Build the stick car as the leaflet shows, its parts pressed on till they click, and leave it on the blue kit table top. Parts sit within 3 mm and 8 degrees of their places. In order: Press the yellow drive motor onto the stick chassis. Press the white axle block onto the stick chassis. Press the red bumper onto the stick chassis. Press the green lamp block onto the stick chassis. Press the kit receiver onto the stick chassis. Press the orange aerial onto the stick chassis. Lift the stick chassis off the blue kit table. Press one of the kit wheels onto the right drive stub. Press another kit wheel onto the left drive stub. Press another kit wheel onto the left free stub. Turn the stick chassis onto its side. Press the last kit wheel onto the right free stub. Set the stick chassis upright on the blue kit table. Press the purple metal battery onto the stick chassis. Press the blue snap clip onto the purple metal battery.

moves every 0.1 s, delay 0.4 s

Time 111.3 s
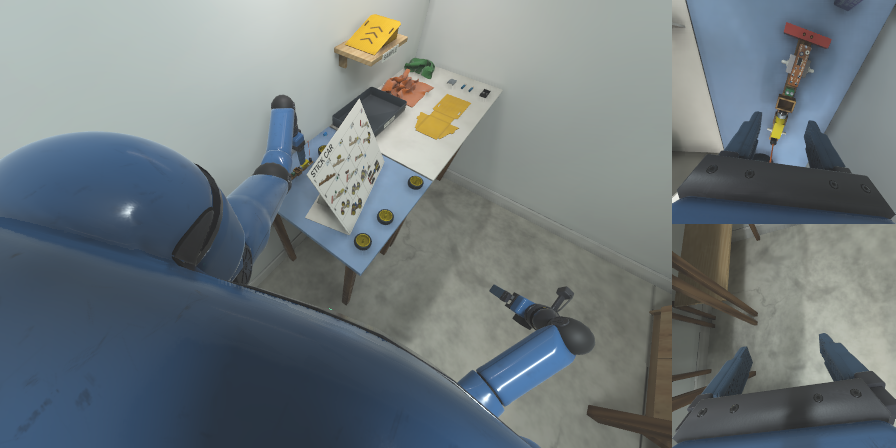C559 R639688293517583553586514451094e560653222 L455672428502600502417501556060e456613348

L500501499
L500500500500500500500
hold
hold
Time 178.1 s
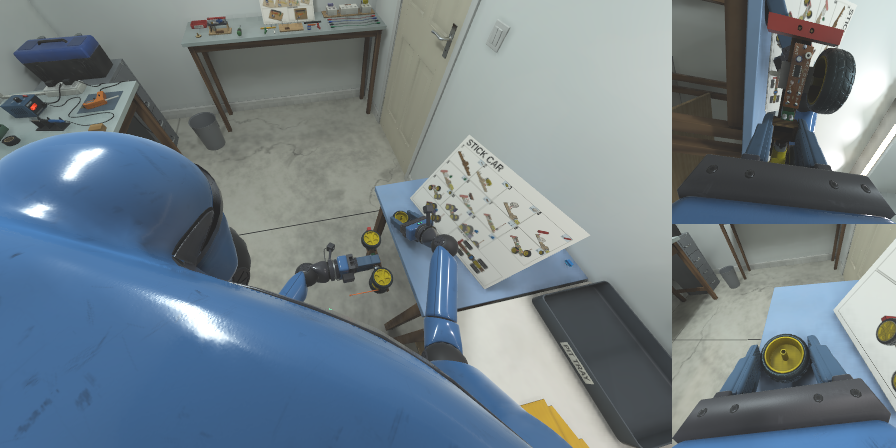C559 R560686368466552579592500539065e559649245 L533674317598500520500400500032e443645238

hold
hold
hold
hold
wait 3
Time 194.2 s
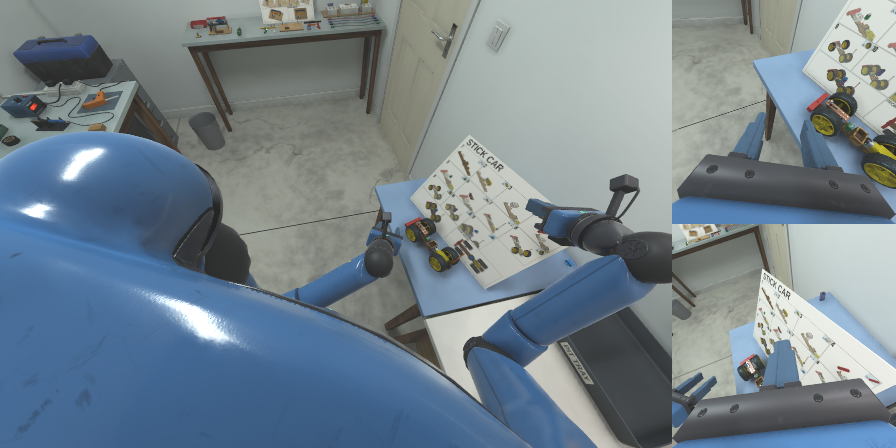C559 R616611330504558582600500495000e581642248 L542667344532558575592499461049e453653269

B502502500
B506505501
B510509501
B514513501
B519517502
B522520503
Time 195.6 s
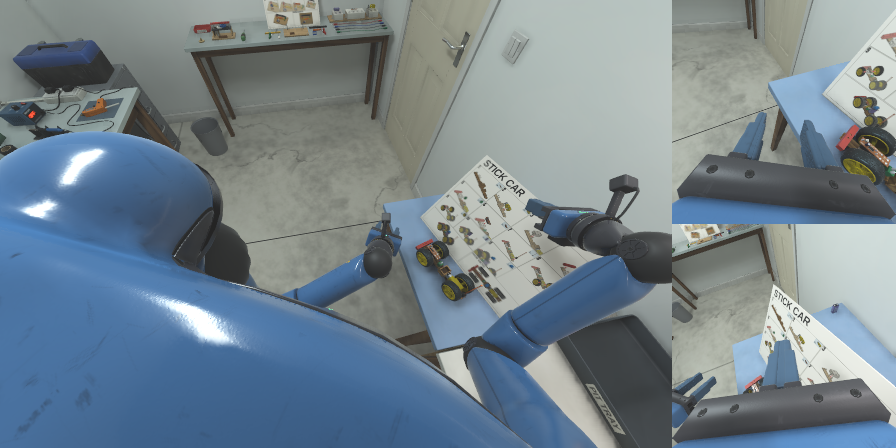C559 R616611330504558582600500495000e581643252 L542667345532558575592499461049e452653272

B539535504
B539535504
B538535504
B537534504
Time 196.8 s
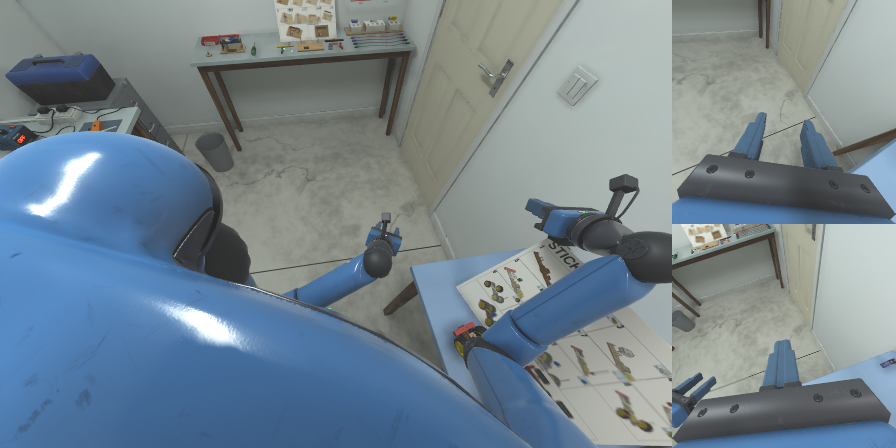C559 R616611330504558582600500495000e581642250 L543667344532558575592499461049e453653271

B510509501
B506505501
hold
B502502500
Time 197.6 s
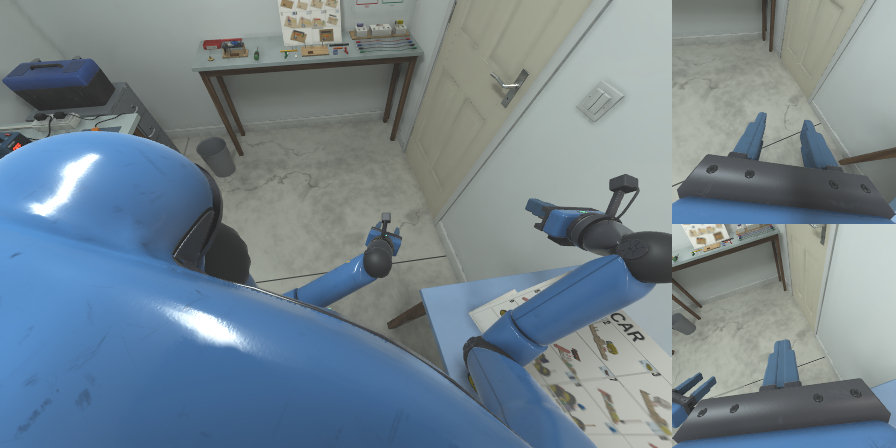C559 R616612330504558582600500495000e581642248 L542667344532558575592499461049e453653269

L500500501 B521513502
B524515502
B526516502
B528518502
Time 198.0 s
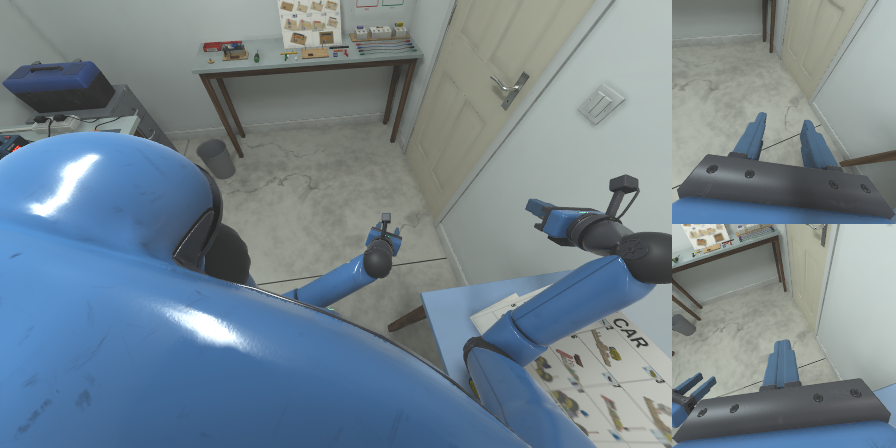C559 R616611330504558582600500495000e581643250 L542667345532558575592499461049e453653271

B531520502
B534521503
B536522503
B537523503
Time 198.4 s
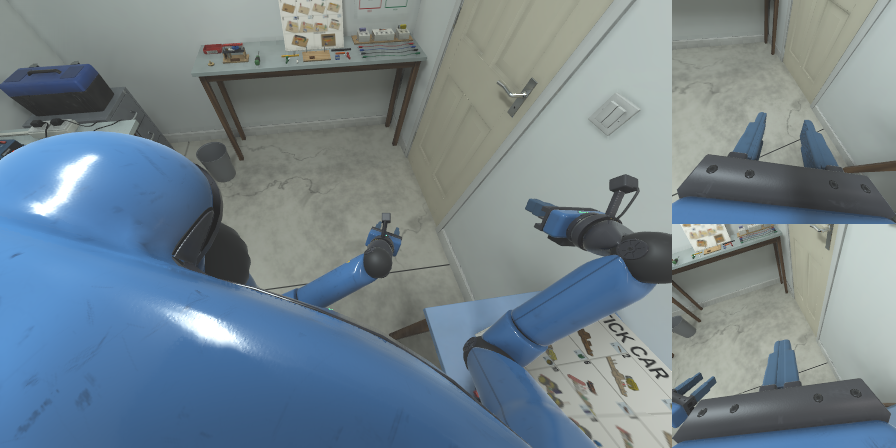C559 R616611330504558582600500495000e581642249 L542667345532558575592499461049e453653270

B538524503
B538524503
B539525503
B540525503
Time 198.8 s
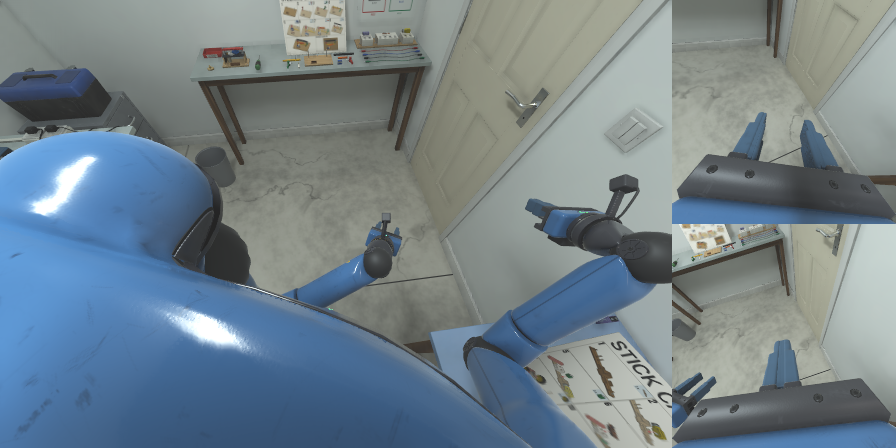C559 R616611330504558582600500495000e581642251 L542667345532558575592499461049e453653272

B540525503
B539524503
B538524503
B537523503
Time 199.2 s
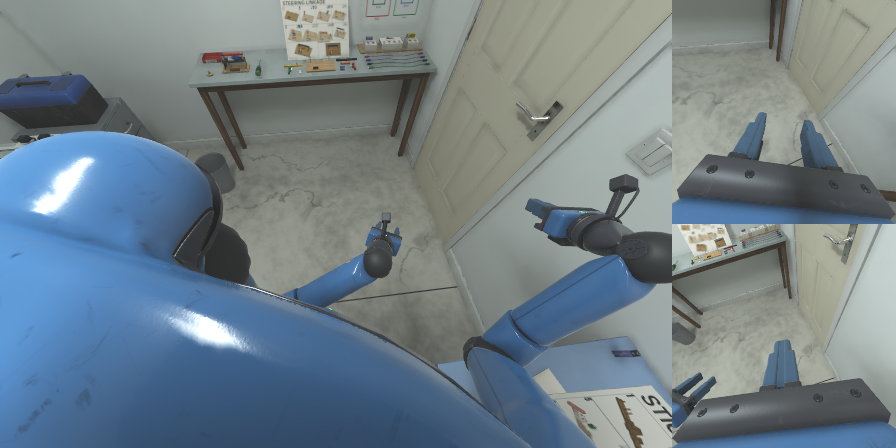C559 R616611330504558582600500495000e581642251 L542667345532558575592499461049e453653272

B535522503
B533521503
B531519502
B529518502
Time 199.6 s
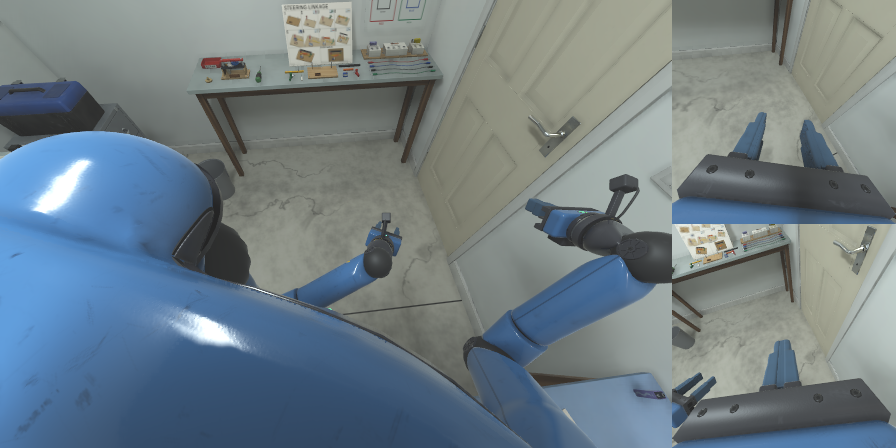C559 R616612330504558582600500495000e581642248 L542667344532558575592499461049e453653269

B526516502
B522514502
B519512502
B517511501
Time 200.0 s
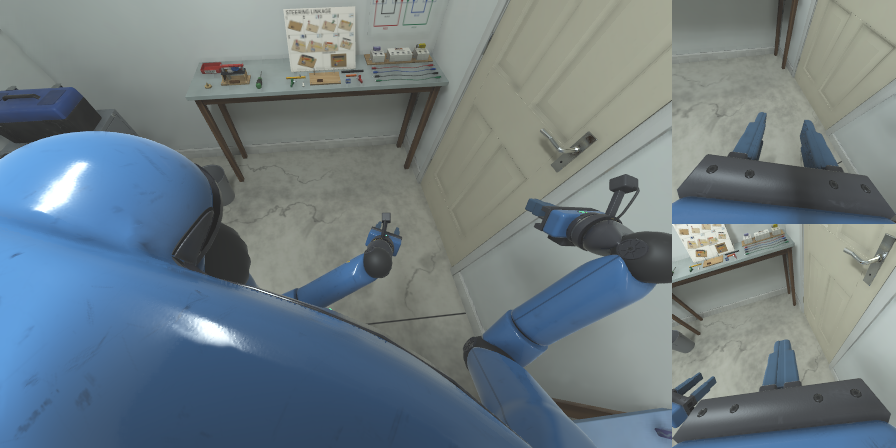C559 R616611330504558582600500495000e582642250 L543667344532558575592499461049e453653271

B513508501
B509506501
B505503501
B502501500
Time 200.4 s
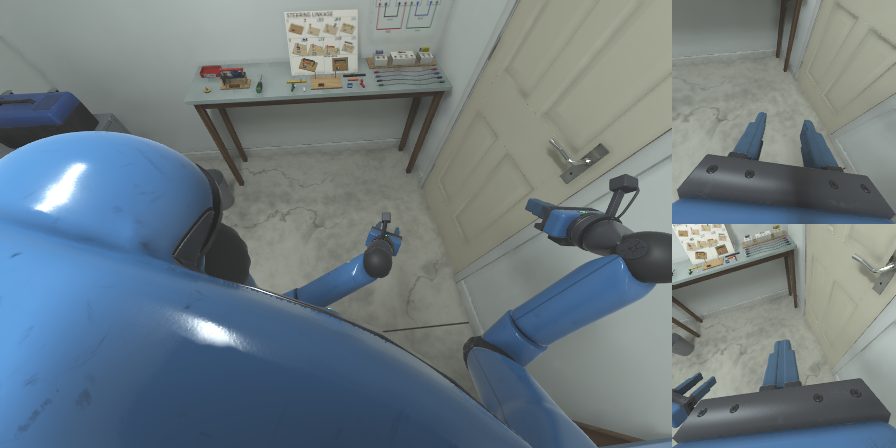C559 R616612330504558582600500495000e581642248 L542667344532558575592499461049e453653269

hold
hold
hold
hold
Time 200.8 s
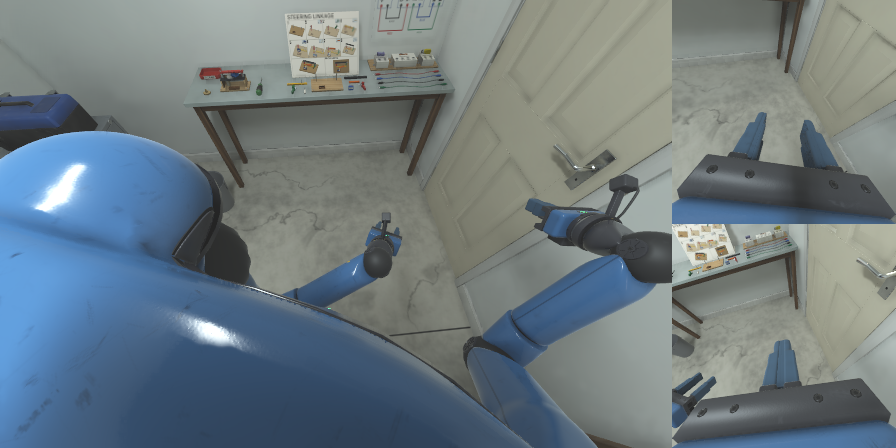C559 R616612330504558581600500495000e581642248 L542667344532558575592499461049e453653269

R500501501 L500501501
R500505500e500505500 L500505500e500505500
R500512499e500513500 L500512499e500513500
R500520499e499520499 L500520499e499519500
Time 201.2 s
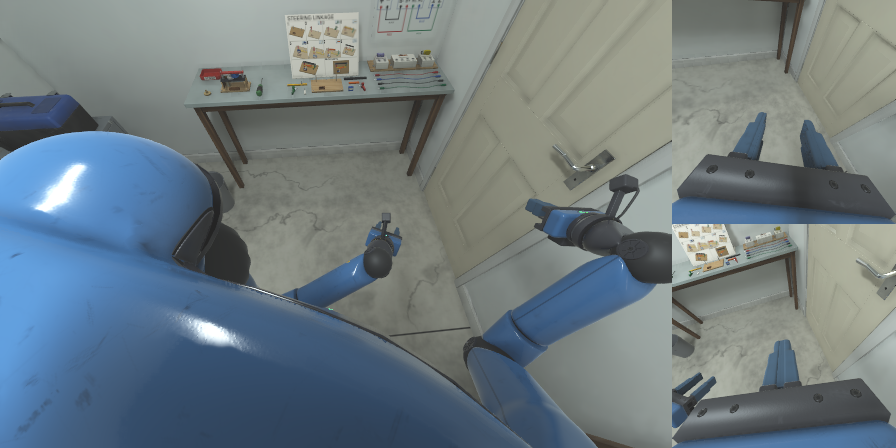C559 R616611330504558582600500495000e581642249 L542667345532558575592499461049e453653269

R500525500e498522498 L500525500e499520500
R500523501e498522498 L500523501e499520500
R500520500e500520500 L499520500e500520500
R500520500e500520500 L500520500e500520500
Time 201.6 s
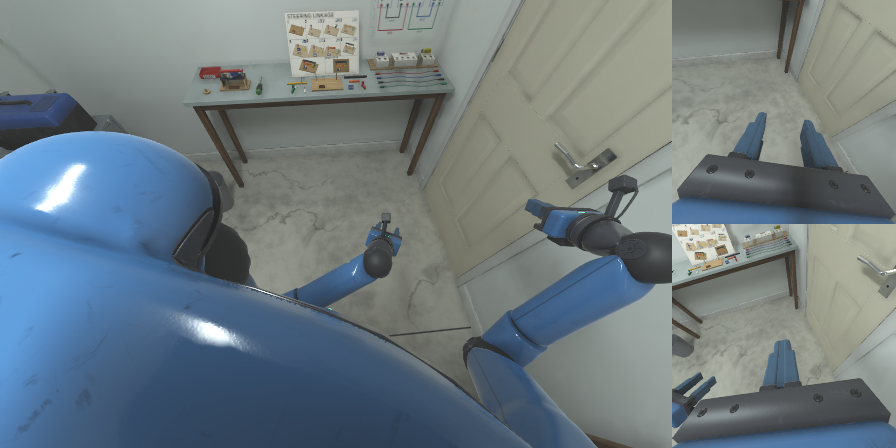C559 R616612330504558582600500495000e581643248 L543667345532558575592499461049e453653269

R500519500e500520500 L500520500e500520500
R499515500e502518503 L500515500e501520500
R499507500e504512504 L500507500e501515501
R500501500
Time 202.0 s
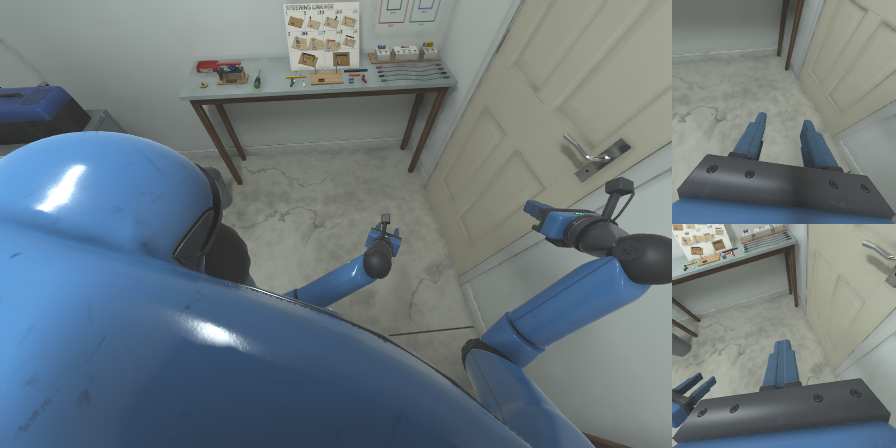C559 R616613330504558582600500495000e581644247 L542669344532558575592499461049e453654269

hold
hold
hold
R505503492500503500540
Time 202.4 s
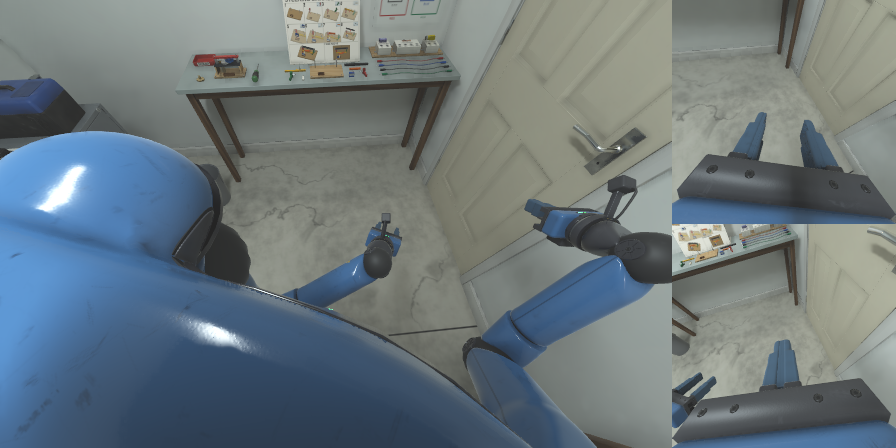C559 R616611330504558582600500495000e581642248 L542667345532558575592499461049e453653269

R512505483500506500540
R519507474500510500540
R524509466500513500540
R528511460500514500532
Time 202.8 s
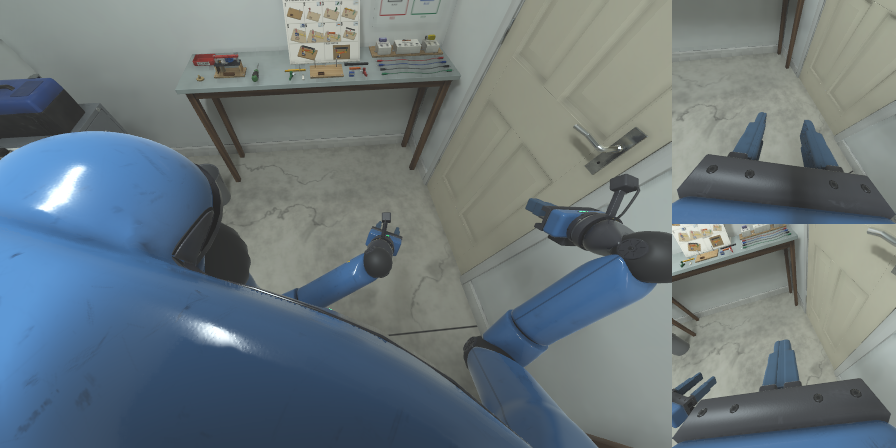C559 R616611330504558582600500495000e582642249 L543667345532558575592499461049e453653269

R530512458500515500500
R530512458500516500500
R530512457500516500500
R530512456500516500500
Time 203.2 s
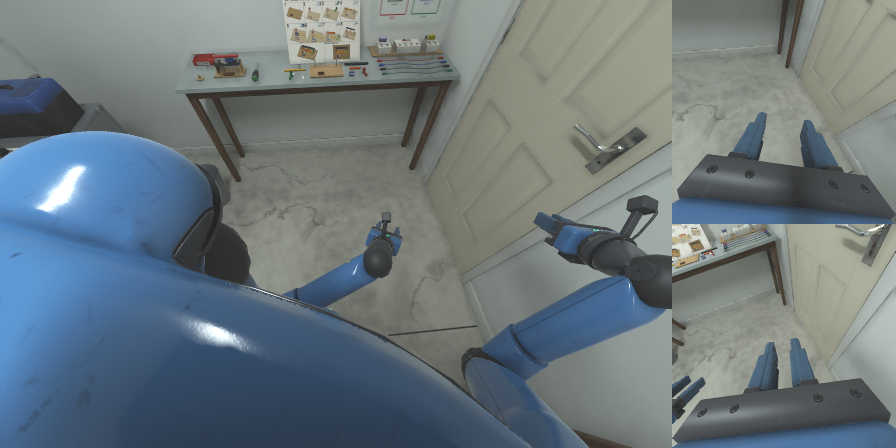C559 R625615317517558580598500479035e579647239 L543667345532558575592499461049e453653269

R529512456499516500500
R530512456499517499500
R530512457500517499500
R530512457500516500500
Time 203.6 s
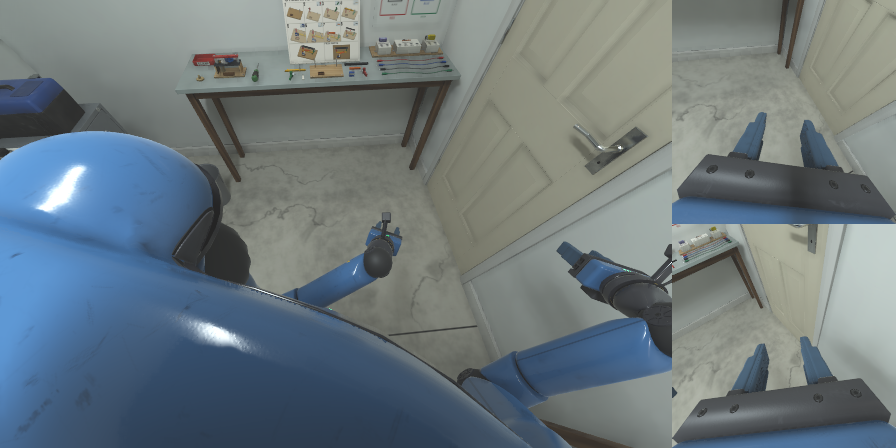C559 R637620300533557575591501459046e575649231 L543667345532558575592499461049e453653269

R530512456500516500500
R529512455500516500500
R529512455500516500500
R529512456499516500500
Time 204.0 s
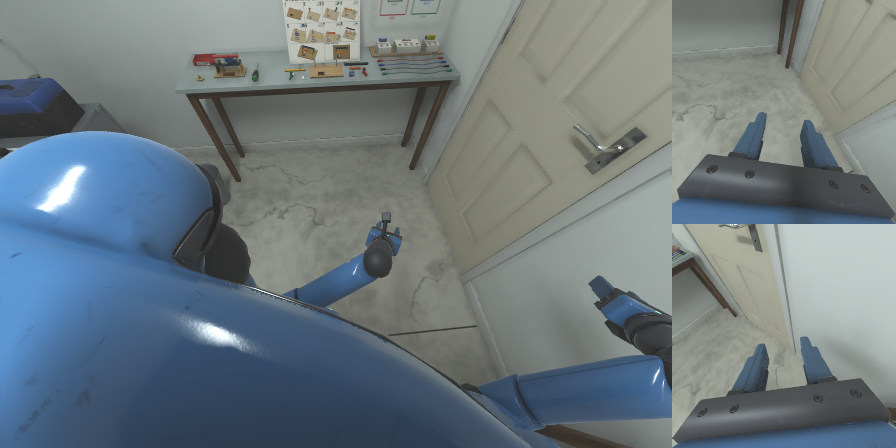C559 R650625281551557564578500438046e571651224 L543667345532558575592499461049e453653269

R528512456499515500500
R527512455500513500500
R526512454500512500500
R525512454500511499500
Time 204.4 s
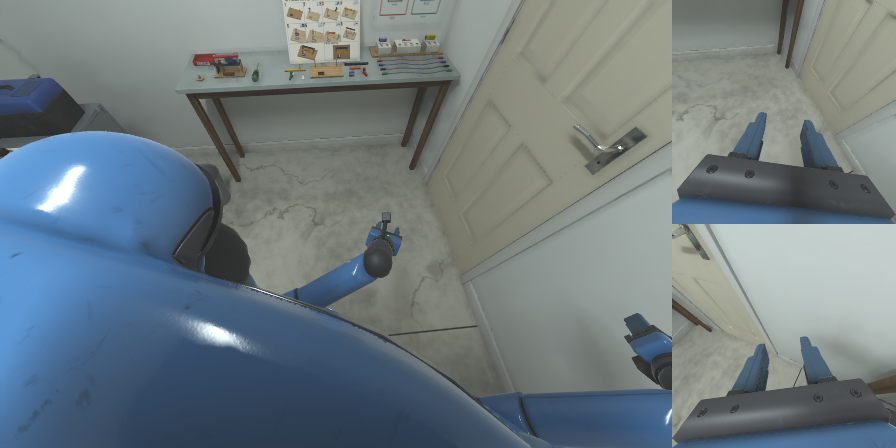C559 R665631259566557548559501419046e569652220 L543667345532558575592499461049e453653269

R525512455500509499500
R525511455499509500500
R524511454499509500500
R524512454500509500500
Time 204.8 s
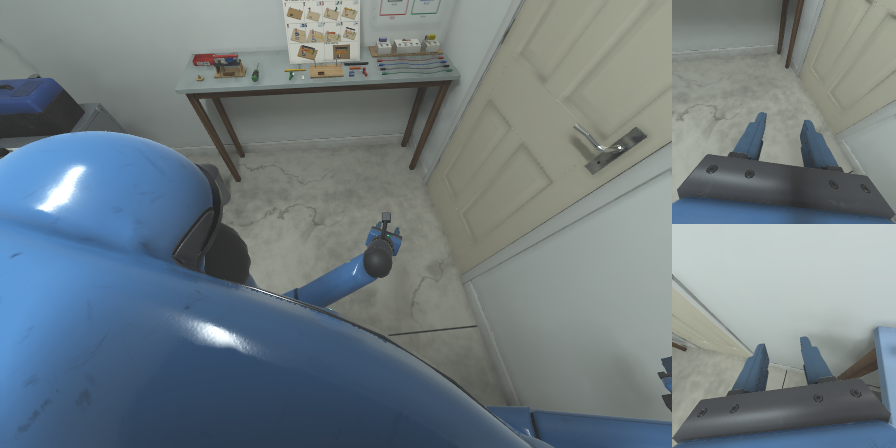C559 R676636241573558536544501410046e570652218 L543667345532558575592499461049e453653269

R524512455500509500500
R524511455499509500500
R523511456499509500500
R521509461500508500500
